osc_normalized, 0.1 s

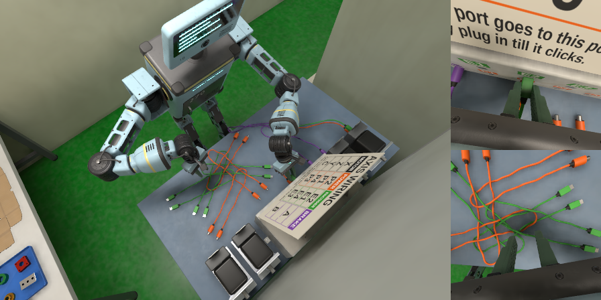R 392 -255 153, 25 7 -97, 26 -97 0, 31. L 666 41 106, 51 1 -86, 0 -100 -1, 17. Base. Camera 808 -381 1198, -37 23 -90, 64 76 -7

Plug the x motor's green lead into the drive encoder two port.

[0.005, 0.007, -0.013, 0.000, -0.003, 0.056, 0.43, -0.007, -0.001, 0.001, 0.000, 0.000, 0.000, 1.00, 0.000, 0.000, 0.000]
